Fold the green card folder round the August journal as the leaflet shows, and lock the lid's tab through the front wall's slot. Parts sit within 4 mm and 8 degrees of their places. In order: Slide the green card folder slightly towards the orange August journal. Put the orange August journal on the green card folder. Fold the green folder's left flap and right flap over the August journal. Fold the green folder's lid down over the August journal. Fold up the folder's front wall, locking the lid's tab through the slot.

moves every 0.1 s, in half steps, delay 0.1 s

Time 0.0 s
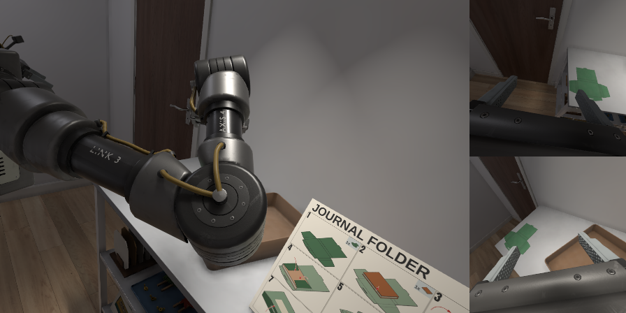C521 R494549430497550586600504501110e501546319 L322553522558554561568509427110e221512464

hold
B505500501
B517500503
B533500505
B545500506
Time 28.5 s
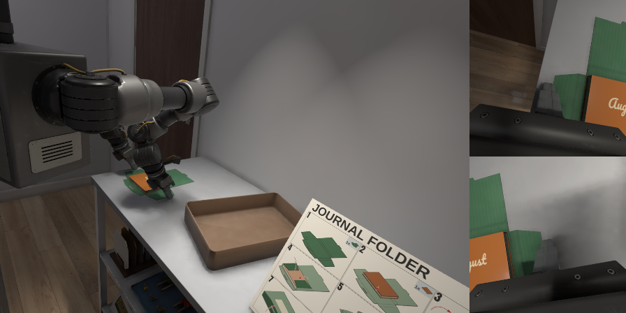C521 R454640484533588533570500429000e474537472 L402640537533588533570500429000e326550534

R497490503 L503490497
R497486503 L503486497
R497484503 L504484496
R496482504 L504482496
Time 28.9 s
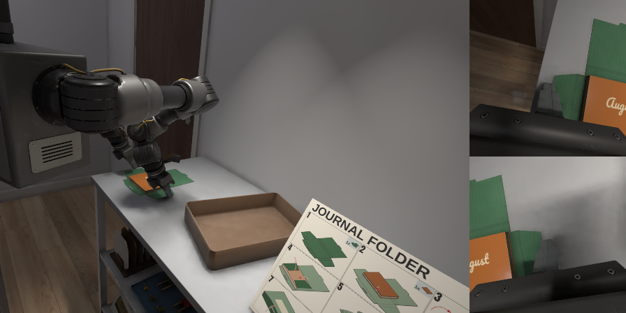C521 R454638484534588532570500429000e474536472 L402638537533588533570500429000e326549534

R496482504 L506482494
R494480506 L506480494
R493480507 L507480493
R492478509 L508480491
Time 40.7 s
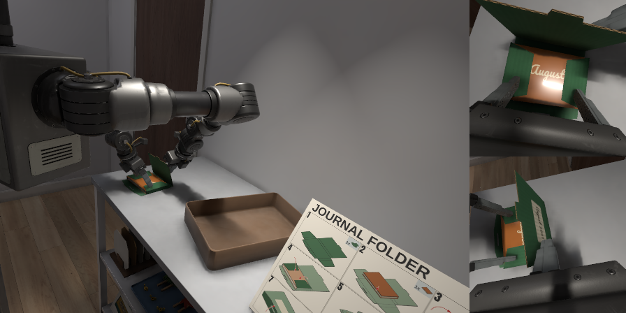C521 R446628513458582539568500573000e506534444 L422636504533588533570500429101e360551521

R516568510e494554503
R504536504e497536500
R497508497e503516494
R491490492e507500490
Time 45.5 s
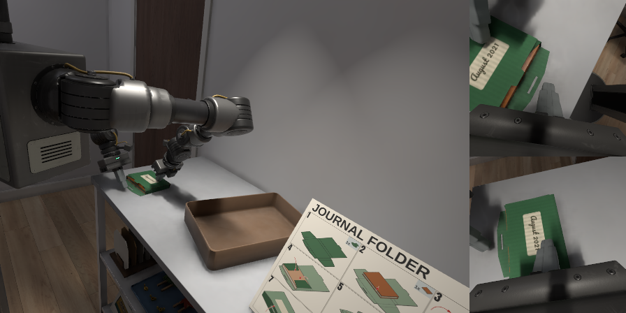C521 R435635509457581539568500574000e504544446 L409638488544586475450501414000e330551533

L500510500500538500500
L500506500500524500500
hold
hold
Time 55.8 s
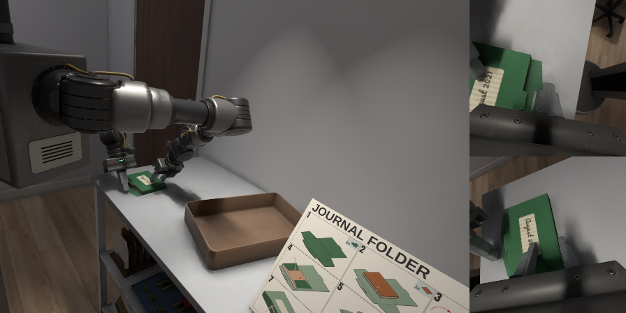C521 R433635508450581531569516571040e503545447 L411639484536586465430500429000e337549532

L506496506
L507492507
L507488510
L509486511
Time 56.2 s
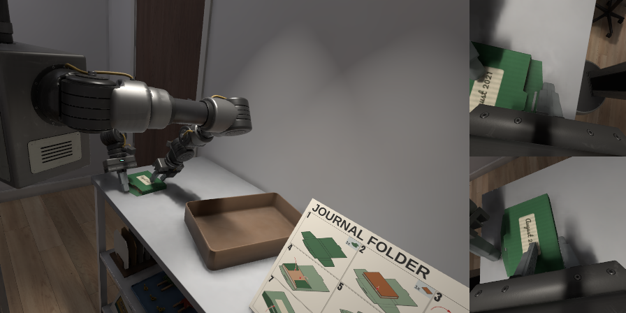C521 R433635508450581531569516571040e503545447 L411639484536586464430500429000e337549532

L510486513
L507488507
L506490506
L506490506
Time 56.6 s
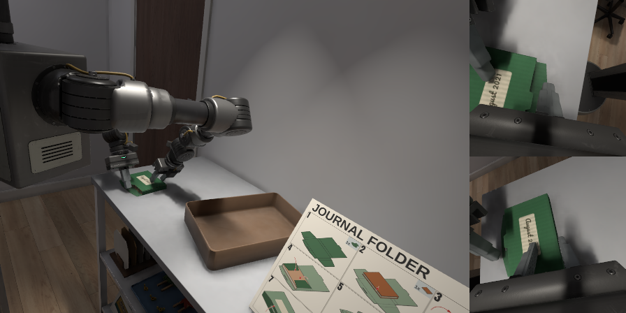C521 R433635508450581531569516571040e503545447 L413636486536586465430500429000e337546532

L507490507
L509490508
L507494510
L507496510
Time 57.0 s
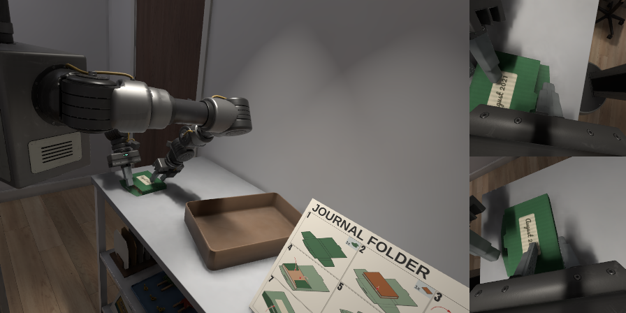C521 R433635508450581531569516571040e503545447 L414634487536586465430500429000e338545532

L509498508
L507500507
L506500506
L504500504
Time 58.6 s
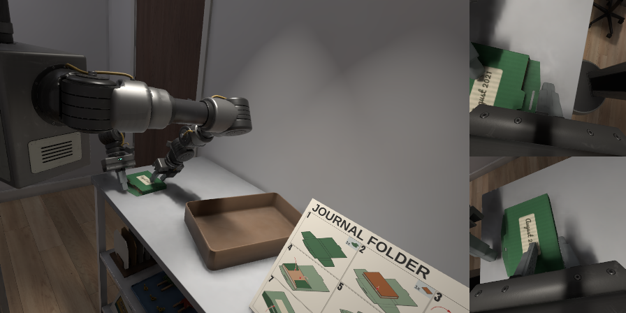C521 R433635508450581531569516571040e503545447 L410638483536586465430500429000e336548532

L503510503
L504504504
L506504506
L509504508
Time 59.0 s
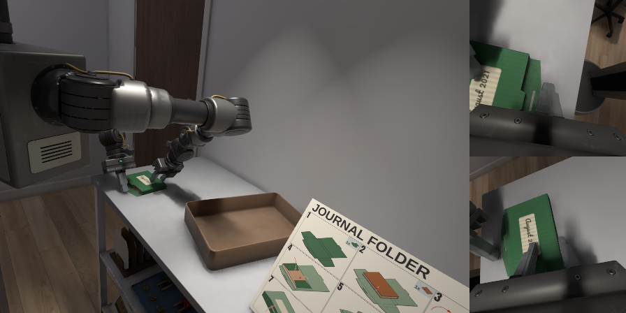C521 R433635508450581531569516571040e503545447 L411640484536586464430500429000e336550532

L509502508
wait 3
L506500506
L506498506
L506496506
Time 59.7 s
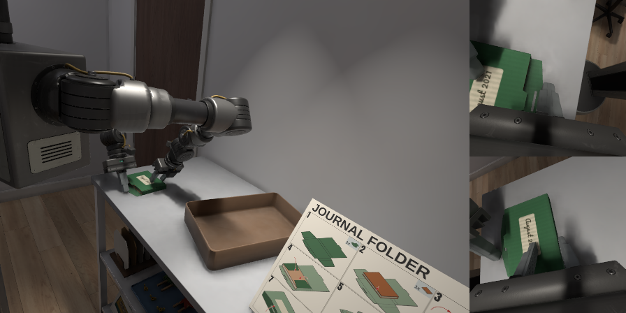C521 R433635508450581531569516571040e503545447 L411640484536586464430500429000e336550531

L506492506
L506490506
L506490506
L506490506
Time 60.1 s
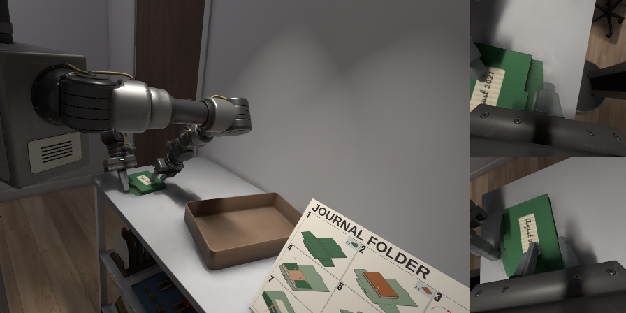C521 R433635508450581531569516571040e503545447 L411638484536586464430500429000e336549532

L506490506
L503494503
L500498500
L496500496
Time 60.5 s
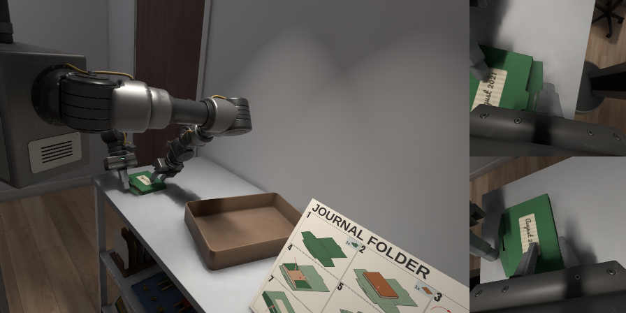C521 R433635508450581531569516571040e503545447 L411637485536586465430500429000e336548532

L494502494
L494508494
L497514497
L500512500
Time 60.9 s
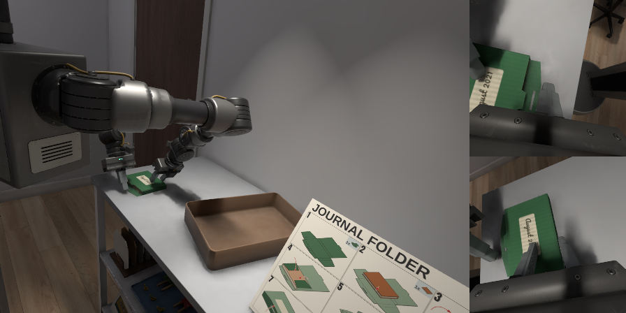C521 R433635508450581531569516571040e503545447 L410638483536586465430500429000e336549532

hold
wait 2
L501502501
L503504503
L504504504
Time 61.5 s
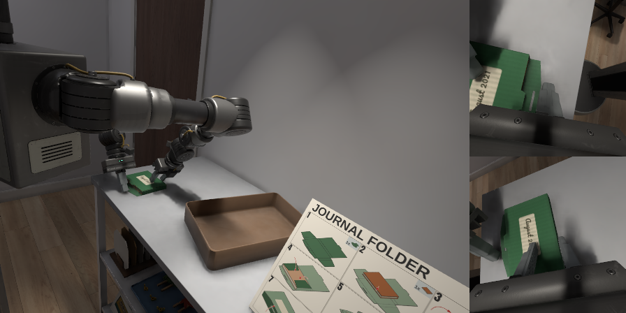C521 R433635508450581531569516571040e503545447 L411639484536586465430500429000e336550532

L504502507
hold
L504500504
L506498506
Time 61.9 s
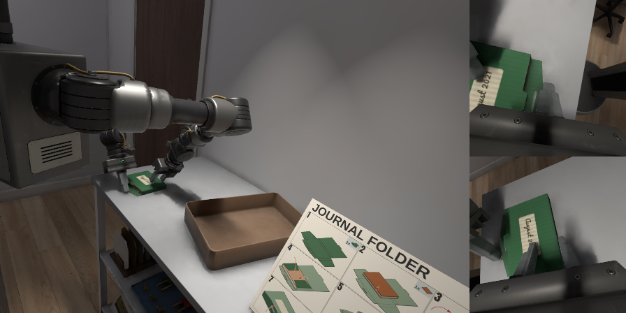C521 R433635508450581531569516571040e503545447 L411640484536586464430500429000e336550532

L506496506
L506492506
L506492506
L506490506
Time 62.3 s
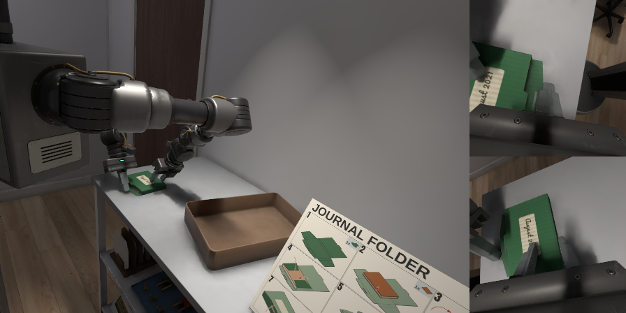C521 R433635508450581531569516571040e503545447 L411639484536586464430500429000e336549532

L507490507
L509490508
L509490508
L510490510
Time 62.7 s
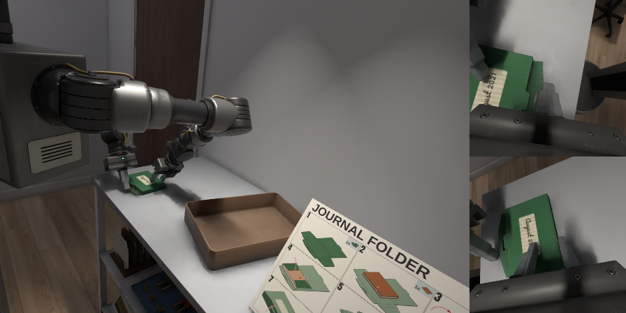C521 R433635508450581531569516571040e503545447 L412637485535586464430500429000e337548532

L510490510
hold
hold
hold
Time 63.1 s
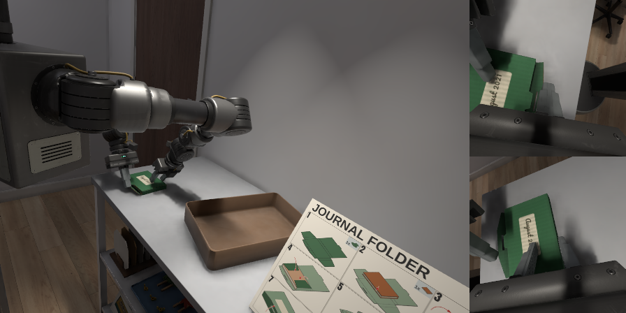C521 R433635508450581531569516571040e503545447 L413635486536586464430500429000e337547532

L509498508
L510496513
L512496514
L512498514
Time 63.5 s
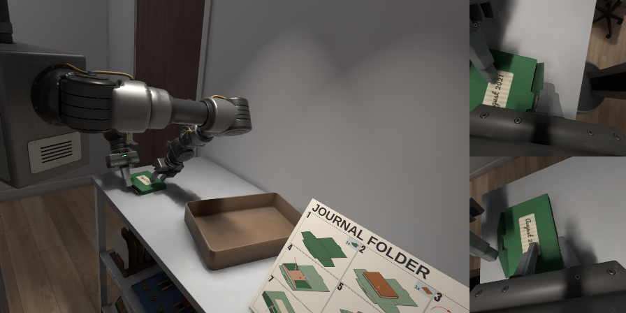C521 R433635508450581531569516571040e503545447 L413635486536586464429500429000e337546532

L512500514
L513502512
L512502511
L509500508
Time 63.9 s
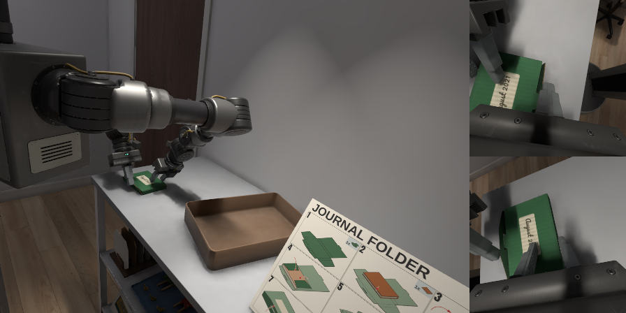C521 R433635508450581531569516571040e503545447 L415634488536586464430500429000e338545532

L507500507
L507500507
hold
hold
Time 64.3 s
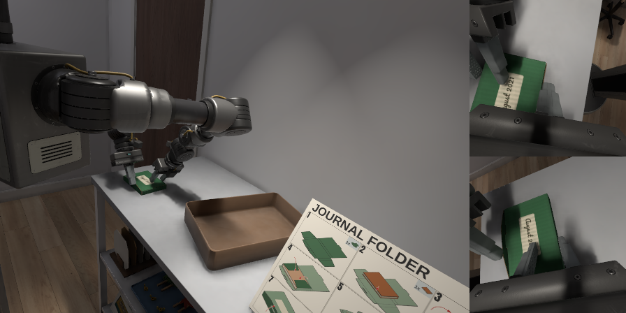C521 R433635508450581531569516571040e503545447 L416634489536586464430500429000e339545531

L504502504
hold
hold
R500500500 L497498497
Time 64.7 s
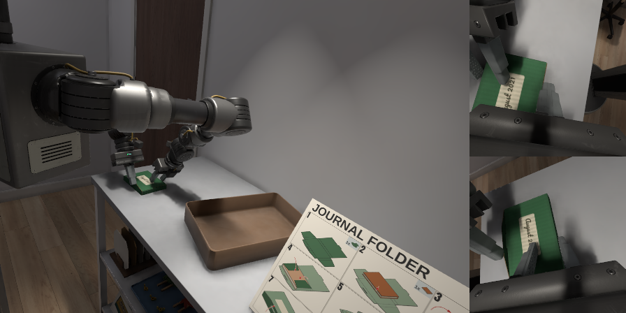C521 R433635508450581531569516571040e503545447 L416634490536586464430500429000e339545531

R501492501501500499500 L491496492500498500500
R504486501507502493500 L488492489500492500500
R504482499512506487500 L490490490500486500500e487492504
R503480497514508486500 L491490492500484500500
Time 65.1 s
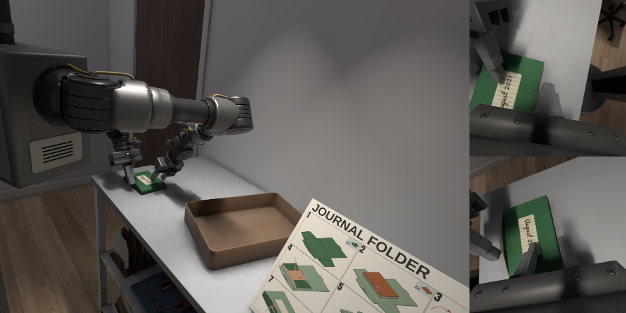C521 R434634508453581534570511570039e504544447 L415633488537586466432500426000e337545532

R506482497514510486493 L490490496500482500500
R508488494507520490500 L485492510501476501500
R507496487500530494487 L478496526501468501500
R507498484494536497500 L475496534500464503500
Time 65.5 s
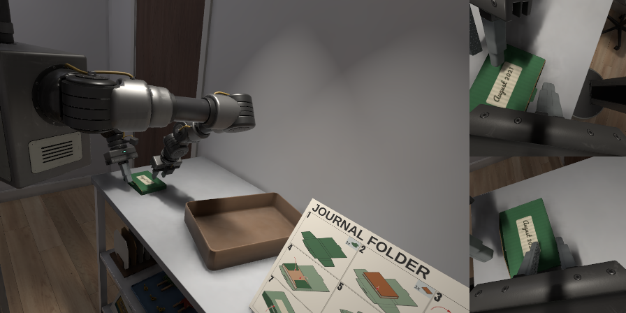C521 R435631507464582544578501562026e505541445 L412631489542587473445500417000e334544533

R507498481494538497494 L472496534500464503500
R508498480494538497500 L474496536501464501500
R508500480494538497493 L475496534501464501500
R510498481494538497500 L475496534501464501500
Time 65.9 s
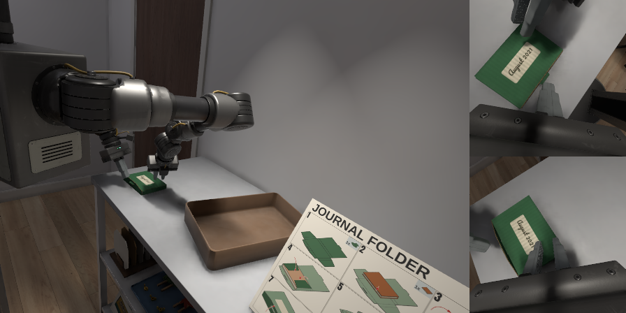C521 R437630503478585549592501539014e504541447 L407630496546587485469500405000e326544535

R510498481494538497496e475484532 L477496536500464503500
R507498481494538497500e465480539 L482498536500464503500
R507500481496538499500e463480542 L489500537501464501500
R508502483496538499500 L496504538500464500500
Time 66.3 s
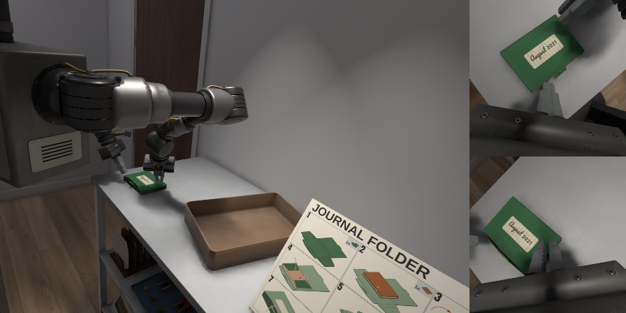C521 R439630499493587549599501512008e499538453 L403629504547588497494500400000e321543535

R508504483496538499492 L504506540500464500500
R508502486496538499500 L509504542500464500500
R508504486496538499500 L511508541500464500500e523496497
R507504487499538499500 L512508539501464501500e527498498
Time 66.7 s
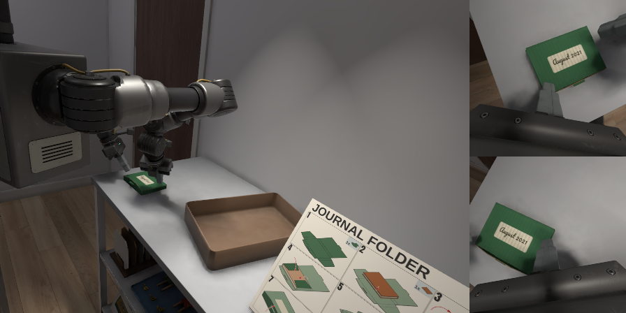C521 R441631496507588547599501485000e490535461 L404631512546588509521499402000e321544535

R507506487499538499500 L514506541501464501500e527500498
R505510489499540499500 L512506539500464500500e527502495
R504510490500540500500 L511508538500464500500
R503512491500538500500 L509510534500464500500
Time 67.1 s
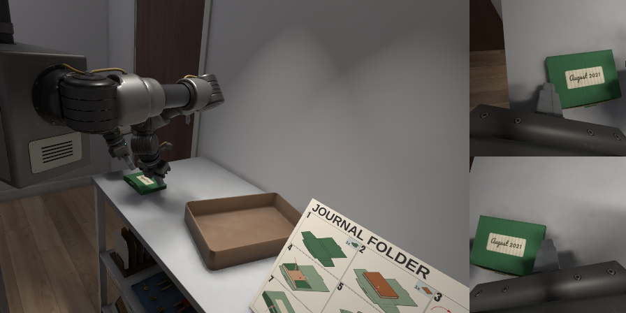C521 R442632493519588543591500458000e479534469 L406632521542588521545499411000e327544535

R503514491500538500500e438492532 L510512527500464500500
R501520496499540499500e430490532 L509518514501464501500
R499520501500536497500e438502527 L506520503503466500500
R492514506500522500500e465508516 L506514494501478499500
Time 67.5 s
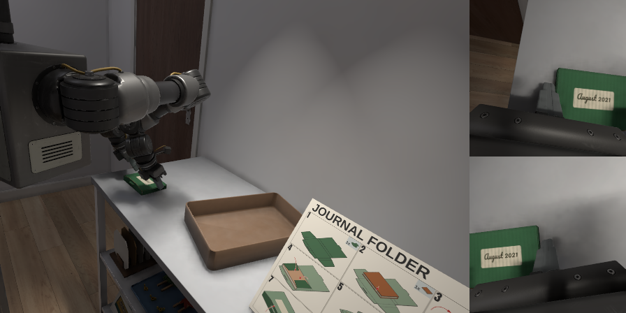C521 R442635492530588536576500435000e466533476 L408635525535588531567500425000e334546533

R490506507 L508506491500492500500
R492500509500502500500 L510500493
R492500506 L508500491
hold
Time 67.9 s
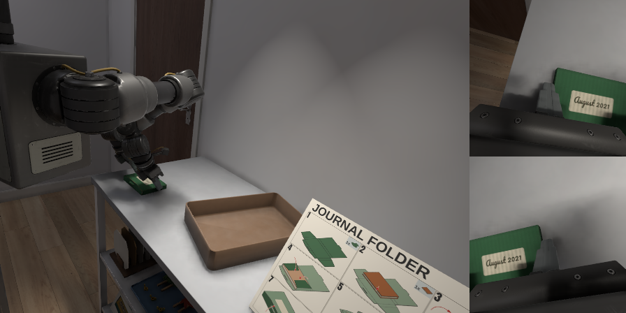C521 R441637494533588534571500430000e461534478 L410637524533588534571500430000e339548531

hold
R504500496 L496498504
R511494488501500501510 L489492509500500500510
R517470483500500500509e511466494 L475466509
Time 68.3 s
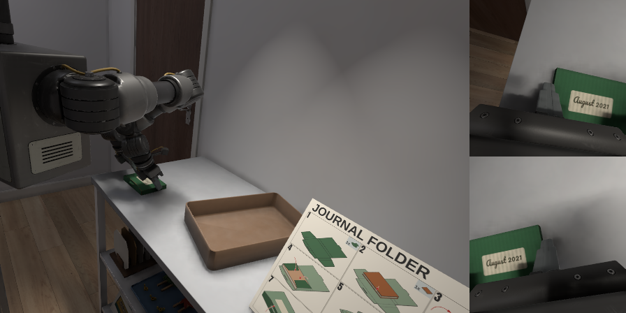C521 R441637493533588534571500430000e461534478 L409636524533588534571500430000e339548531

R517442480500500500529e499428496 L465438502500500500530
R515428478e500412492 L453426491
R514426477500500500539e508420486 L446428481500500500526
R517430477e517430480 L442434477
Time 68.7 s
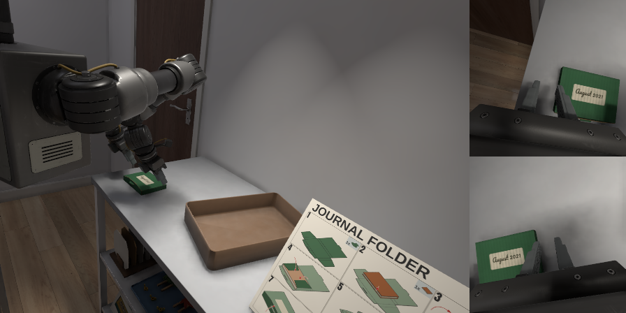C521 R444625489533588534571500430034e462522477 L401624524533588534572500430037e334539533

R517430480500500500525e517432477 L444434480499500501522
R515438481e514440477 L449442481
R512448484e512448479 L456450482e480438498
R507468490 L473470488500500500500e493454496
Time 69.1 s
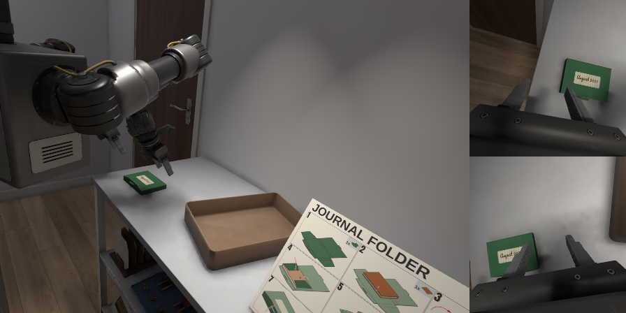C521 R447611485533588534572501430066e465508472 L390611520533588534571500430066e327527535

L490488496
L500500500
hold
hold
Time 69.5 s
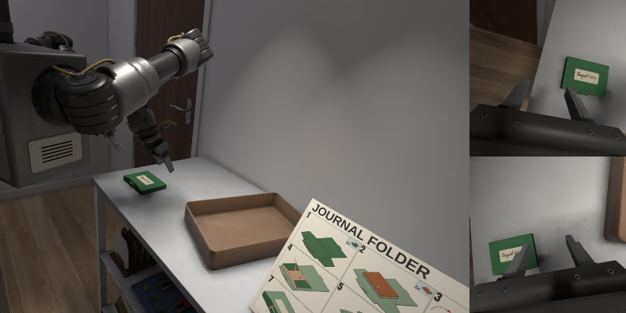C521 R448609484533588534571500430066e466504470 L388608519533588534572500430066e326521534

L499500499
R500498497
R500498497 L499500499
hold
